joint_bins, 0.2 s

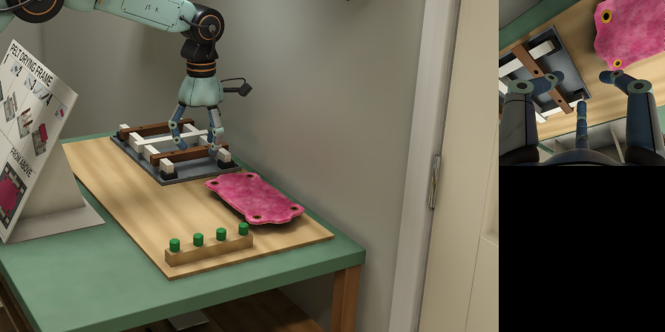R joints 0 60 48 -2 68 146, 683 -7 93, 1 -3 -100, -83 -56 1, 61, tips 0 -39 146, 33 19 146, -34 19 146. Torso joints 319. Base. Camera -69 -1434 732, 48 79 -39, 86 -51 3

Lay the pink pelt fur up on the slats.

138 132 119 129 136 146 110 128 128 128 128 128 128 128 128 128 128 128 128 128
